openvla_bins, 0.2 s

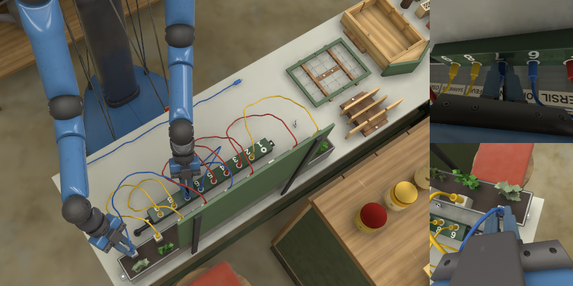R -251 310 1452, 51 60 61, -51 79 -34, 12. L -90 161 1619, 5 88 48, 99 -12 11, 12. Base. Camera 1620, 6 -37 -93

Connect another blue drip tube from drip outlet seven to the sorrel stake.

128 128 127 128 128 128 69 128 128 127 128 127 128 71 128 128 128
